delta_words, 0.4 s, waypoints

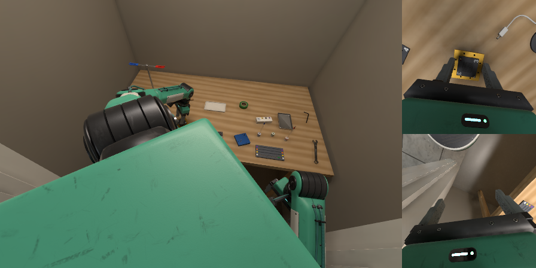R 290 665 158, 0 100 0, -48 0 88, 110. L -135 821 710, -24 96 -12, -44 0 90, 60. Camera 1683, 0 81 58, 100 0 0

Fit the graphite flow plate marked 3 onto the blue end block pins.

R right 0 tipaway 0 L right 1 down 24 tipaway 0
